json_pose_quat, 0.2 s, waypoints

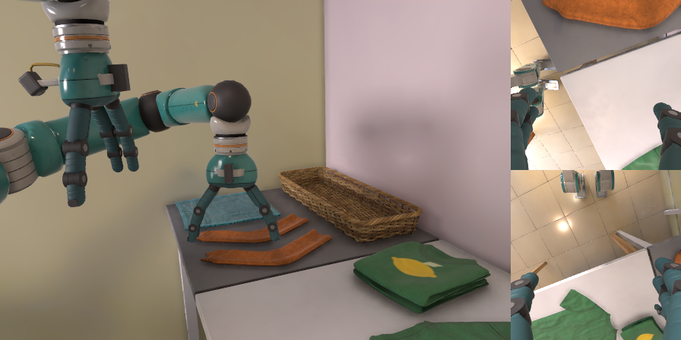R 371 31 1067, 0 0 -100, 0 100 0, 126, tips 0 -75 146, 12 74 147, -12 74 147. L 507 218 902, -4 -6 -100, 100 -5 -3, 126, tips 0 75 145, 12 -74 147, -12 -74 147. Base. Camera 582 -435 1181, -4 97 -24, 100 3 -6
{"right": {"position": [0.371, 0.031, 1.067], "rotation": [0.000, 0.001, 1.000, 0.000], "gripper": 0.126, "thumb": [0.000, -0.075, 0.146], "index": [0.012, 0.074, 0.147], "middle": [-0.012, 0.074, 0.147]}, "left": {"position": [0.507, 0.218, 0.902], "rotation": [0.009, 0.725, 0.687, -0.033], "gripper": 0.126, "thumb": [0.000, 0.075, 0.145], "index": [0.012, -0.074, 0.147], "middle": [-0.012, -0.074, 0.147]}, "base": [0.000, 0.000, 0.000]}

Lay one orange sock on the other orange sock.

{"left": {"position": [0.511, 0.219, 0.906], "rotation": [0.006, 0.711, 0.703, -0.018]}}
